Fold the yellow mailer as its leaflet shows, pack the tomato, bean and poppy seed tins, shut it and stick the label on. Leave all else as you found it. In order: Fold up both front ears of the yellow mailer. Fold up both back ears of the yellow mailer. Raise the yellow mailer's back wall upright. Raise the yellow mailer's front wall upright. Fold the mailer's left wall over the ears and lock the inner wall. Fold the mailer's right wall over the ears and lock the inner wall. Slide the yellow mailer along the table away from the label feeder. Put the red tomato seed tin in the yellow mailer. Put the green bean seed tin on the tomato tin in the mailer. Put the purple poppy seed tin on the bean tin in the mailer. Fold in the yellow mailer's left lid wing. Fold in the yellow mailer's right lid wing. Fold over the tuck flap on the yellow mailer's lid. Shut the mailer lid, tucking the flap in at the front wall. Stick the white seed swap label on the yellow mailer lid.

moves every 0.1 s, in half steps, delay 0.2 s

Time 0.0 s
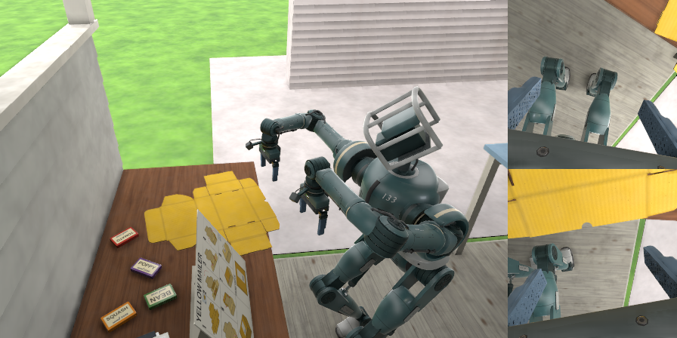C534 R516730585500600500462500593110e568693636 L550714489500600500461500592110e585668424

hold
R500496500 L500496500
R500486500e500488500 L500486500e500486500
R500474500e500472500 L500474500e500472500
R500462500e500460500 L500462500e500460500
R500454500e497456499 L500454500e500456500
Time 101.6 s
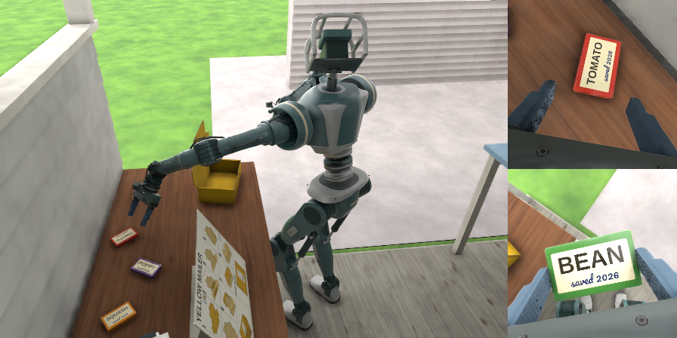C534 R518730663466591525560500580093e581673710 L382752530458579455427500569080e461669527

L472532475
L475528478
L481524480
L488516488
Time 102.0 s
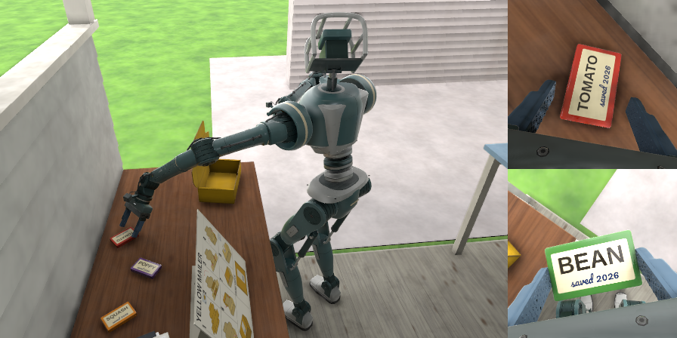C534 R518730663466591525560500580093e581673710 L375759524457579455428500569080e458675535

hold
hold
hold
L500500500500500500470
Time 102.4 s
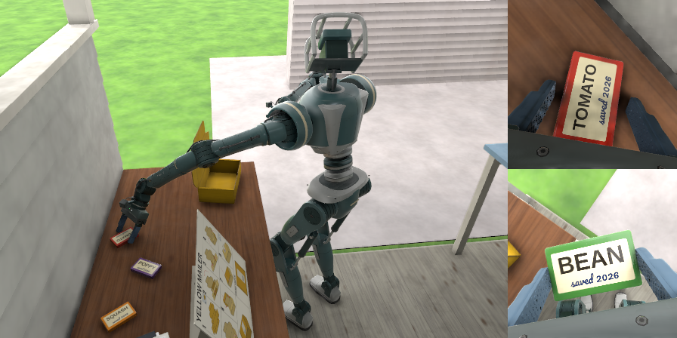C534 R518730663466591525560500580093e581673710 L373762521457579455428500569080e458677538

hold
hold
hold
hold
hold
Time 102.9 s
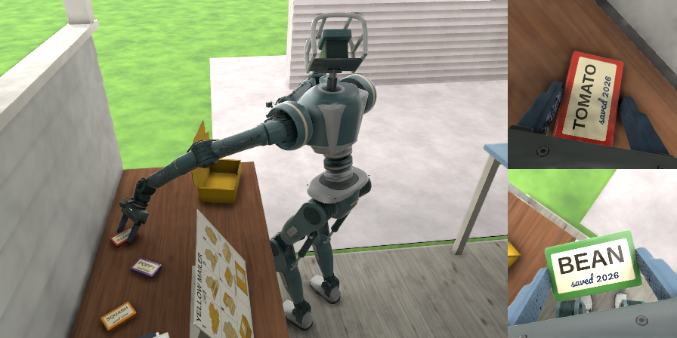C534 R518730663466591525560500580093e581673710 L373762521457579455428500569059e458677537

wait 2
L509470511500500500490
L522440521
L533424527501502497500
L544430527504504494500
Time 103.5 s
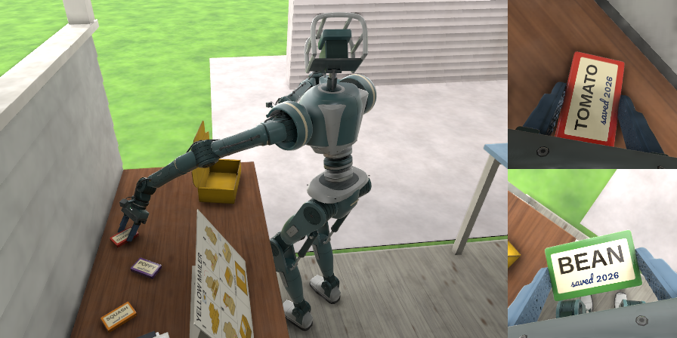C534 R518730663466591525560500580093e581673710 L374758523457579455428500569058e459672532

L564444527509508485500
L584454527514512477500
L596462526518516471500
L598466525518516471500
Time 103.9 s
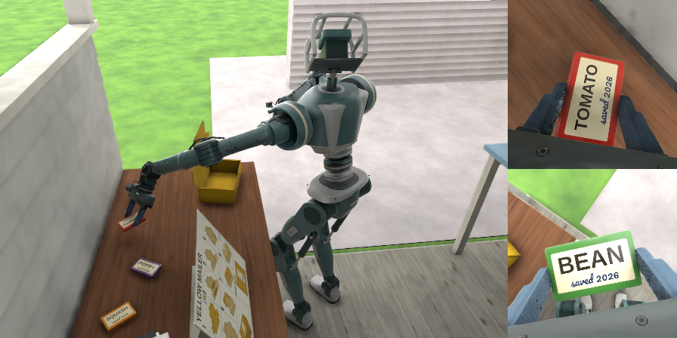C534 R518730663466591525560500580093e581673710 L385745529461583461431502573058e468666517

L598468525518516471500
L598468525517516469500
L600466524517518469500
L602466524517518469500
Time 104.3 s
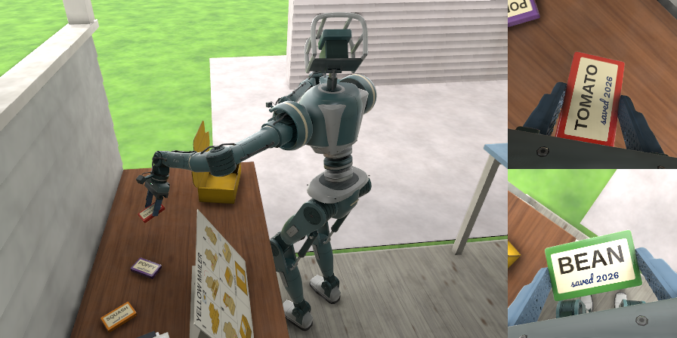C534 R518730663466591525560500580093e581673710 L406738534475594476441505581058e479666504

L602466524517516469500e545512468
L602464526517516469500e544512470
L601464526519516468500e536512478
L601464528517518469500e533510481
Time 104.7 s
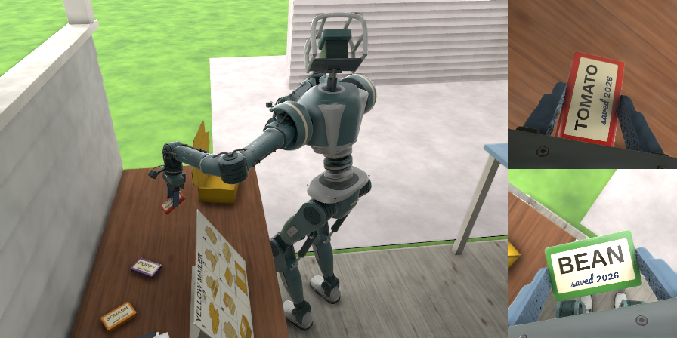C534 R518730663466591525560500580093e581673710 L426730539493599490453506588058e489668497

L599468538517520473500
L594474551515522480500
L579486568510522489500
L561496585506522499500
